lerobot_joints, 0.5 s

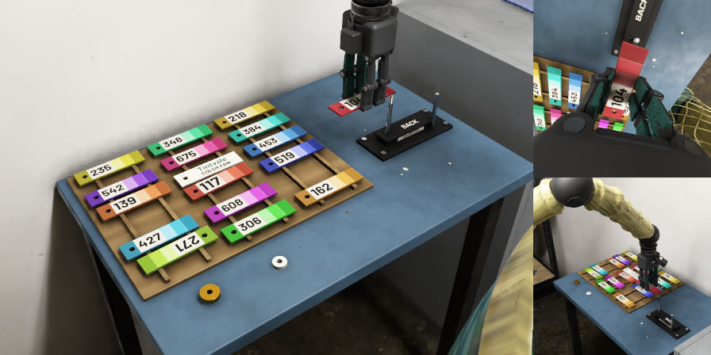R joints 144 49 0 99 -55 -49 110, 671 -581 925, -1 1 -100, -98 20 1, 35. Torso joints 662. Base. Camera 133 187 1500, 55 -53 -64, -71 -70 -3
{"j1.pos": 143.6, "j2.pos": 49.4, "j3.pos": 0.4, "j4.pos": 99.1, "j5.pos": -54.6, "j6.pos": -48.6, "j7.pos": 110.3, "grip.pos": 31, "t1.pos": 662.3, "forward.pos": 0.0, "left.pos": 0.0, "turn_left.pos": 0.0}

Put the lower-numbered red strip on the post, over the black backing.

{"j1.pos": 146.8, "j2.pos": 55.7, "j3.pos": -3.9, "j4.pos": 92.5, "j5.pos": -55.4, "j6.pos": -52.8, "j7.pos": 100.4, "grip.pos": 26, "t1.pos": 662.4, "forward.pos": 0.0, "left.pos": 0.0, "turn_left.pos": 0.0}
